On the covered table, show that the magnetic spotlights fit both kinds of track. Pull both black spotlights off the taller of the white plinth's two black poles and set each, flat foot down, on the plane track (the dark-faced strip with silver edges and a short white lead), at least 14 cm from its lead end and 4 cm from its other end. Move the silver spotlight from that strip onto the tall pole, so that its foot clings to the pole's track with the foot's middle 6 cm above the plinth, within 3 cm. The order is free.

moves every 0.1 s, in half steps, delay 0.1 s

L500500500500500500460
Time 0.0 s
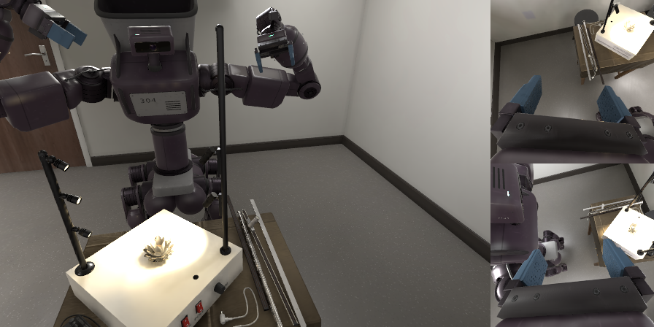C527 R384515466576564513518498402095e298554444 L525534494511566426403523507094e566566566

L501504496500502500460
L504512493499504502460
L511524485501510504500
L518540474500518506460
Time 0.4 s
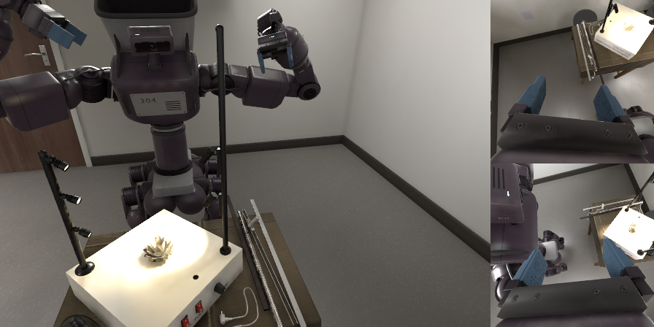C527 R384515466576564513518498402095e298554444 L525536493509566426403523509074e565567566

L524556462501526509469
L529570453501532511500
L530578444500536513500
L528584442500538513500
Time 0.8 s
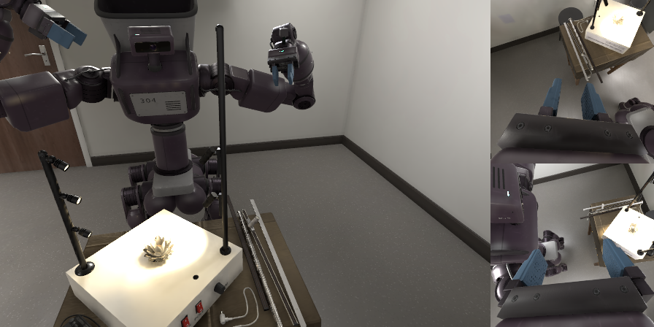C527 R384515466576564513518498402095e298554444 L530548485491567427405517527036e563579569

L527584441501538511500
L523584440501538509500
L517582438502538507500
L511580438505540506500
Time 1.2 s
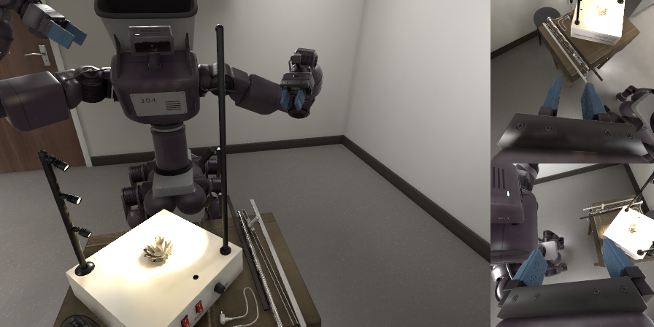C527 R384515466576564513518498402095e298554444 L536567471464566434417509555036e559591568

L501576437505540504500
L491574434504540499500
L476568434506538495500
L464560432505536489500
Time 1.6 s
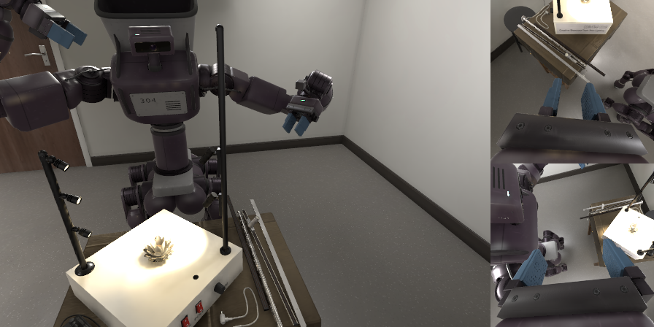C527 R384515466576564513518498402095e298554444 L535581459449568447433506574036e560592561

L449546434507532485500
L436534436507530479500
L426520441508526473500e513454405
L422508447508520469500e505454401
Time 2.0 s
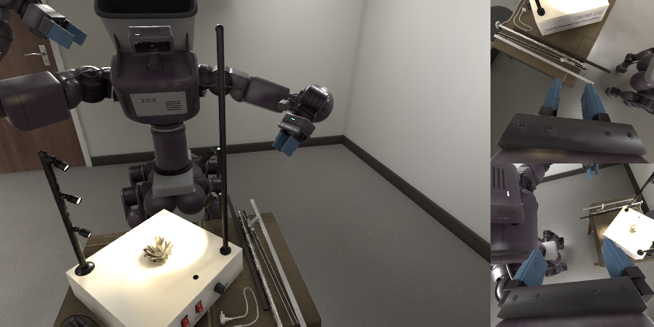C527 R384515466576564513518498402095e298554444 L524590446447576463452509587036e563586545

L421496452506514468500e498460399
L423488457504512468500e487478393
L424482460504510466500e476486388
L424476460505508464500e468484381
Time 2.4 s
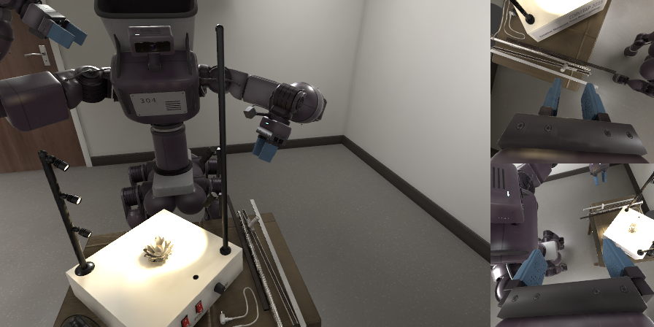C527 R384515466576564513518498402095e298554444 L506589435464589473465514593036e562579519

L426470462506506462500
L428470463506504462500
L433470460506504462500
L437466462506506462500e442452390
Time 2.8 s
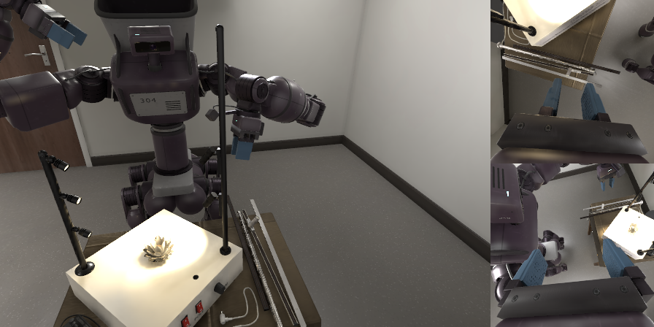C527 R384515466576564513518498402095e298554444 L493584428485596478472518594036e556575500

L440464465508506461500e443428401
L446464464508504461500e442414411
L451466462508504461500e439414420
L458468460508504461500e436414430
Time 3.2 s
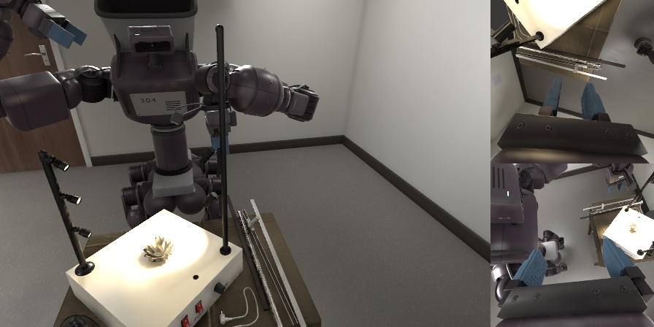C527 R384515466576564513518498402095e298554444 L481577421511598483481519596036e544563479

L460468460510506461500e432414437
L466468460509506463500e429416446
L469470457511506464500e426412454
L476472455511508464500e423408464
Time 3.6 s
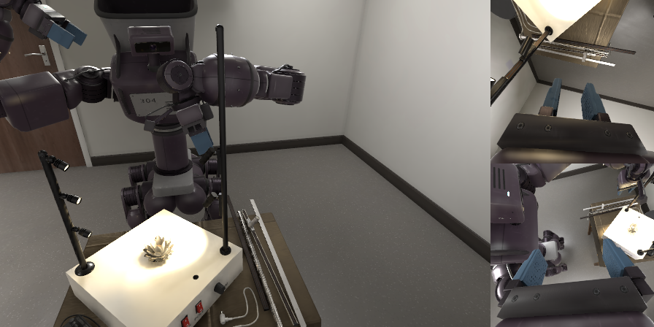C527 R384515466576564513518498402095e298554444 L473570411539591490490515598036e526541464

L481472454512508462500e418410468
L485472454514508462500e415418476
L489476453513508464500e411430477
L495478448515508465500e412442481
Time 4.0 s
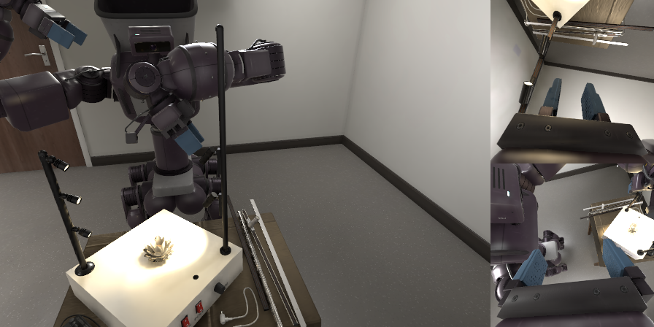C527 R384515466576564513518498402095e298554444 L470565403559580495497508600036e514528459

L500480448515508465500e411456483
L504482447517510465500e413470484
L505484449516510467500e419484485
L508488454515508473500e428492488
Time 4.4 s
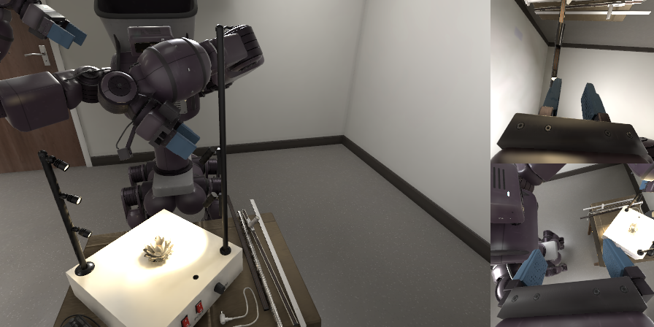C527 R384515466576564513518498402095e298554444 L470561392577564500504496600036e496518455

L507492463513506479500e438494491
L506496473509506486500e455494497
L503500484505504491500e471498497
L502500492e486498498
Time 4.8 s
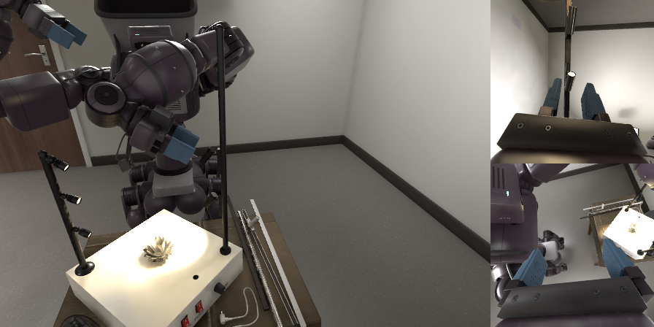C527 R384515466576564513518498402095e298554444 L472559386585553501506487599036e483516454

L501502498503502499500
L501502498
L500502500500500500500
hold
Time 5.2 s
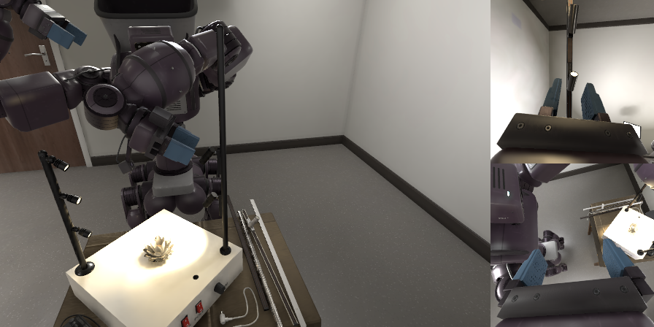C527 R384515466576564513518498402095e298554444 L472559385586552501507486599036e481516454

L500502500
hold
L504500501
L508502500497502501500e503490503
